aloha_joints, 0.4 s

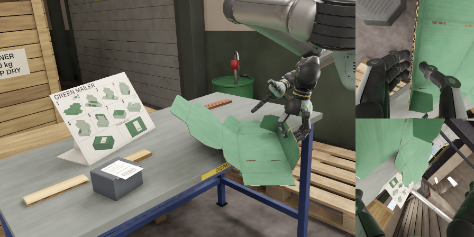R joints 63 48 -94 66 -19 67 -1, 584 -174 114, -1 98 -19, -69 13 71, 126, tips 0 -102 125, 23 103 128, 0 102 129, -23 101 130. L joints 100 -7 -119 122 -69 -14 80, 332 -7 68, 19 7 -98, 71 68 19, 17, tips 0 17 144, 23 -18 146, 0 -17 146, -23 -18 146. Torso joints 761. Base. Camera -277 969 541, 75 -58 -33, -63 -77 -8
[1.748, -0.120, -2.080, 2.136, -1.198, -0.237, 1.399, 0.13, 0.000, 0.017, 0.144, 0.023, -0.018, 0.146, 0.000, -0.017, 0.146, -0.023, -0.018, 0.146, 1.100, 0.846, -1.638, 1.148, -0.329, 1.161, -0.018, 1.00, 0.000, -0.102, 0.125, 0.023, 0.103, 0.128, 0.000, 0.102, 0.129, -0.023, 0.101, 0.130, 0.761, 0.000, 0.000, 0.000]

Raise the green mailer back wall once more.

[1.734, -0.120, -2.095, 2.126, -1.190, -0.255, 1.388, 0.14, 0.000, 0.017, 0.145, 0.023, -0.016, 0.147, 0.000, -0.016, 0.147, -0.023, -0.017, 0.147, 1.100, 0.846, -1.638, 1.148, -0.329, 1.162, -0.018, 1.00, 0.000, -0.103, 0.125, 0.023, 0.103, 0.128, 0.000, 0.103, 0.128, -0.023, 0.102, 0.128, 0.761, 0.000, 0.000, 0.000]
